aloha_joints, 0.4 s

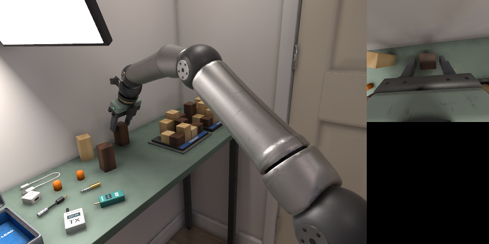R joints 20 54 3 54 9 46 -23, 792 -219 80, 47 0 -88, -1 -100 0, 60. Torso joints 365. Base. Camera 19 384 462, 57 -73 -37, -80 -60 -5
[0.347, 0.937, 0.049, 0.939, 0.149, 0.806, -0.393, 0.55, 0.365, 0.000, 0.000, 0.000]

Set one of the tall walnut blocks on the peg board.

[0.348, 0.939, 0.049, 0.937, 0.149, 0.808, -0.394, 0.04, 0.365, 0.000, 0.000, 0.000]
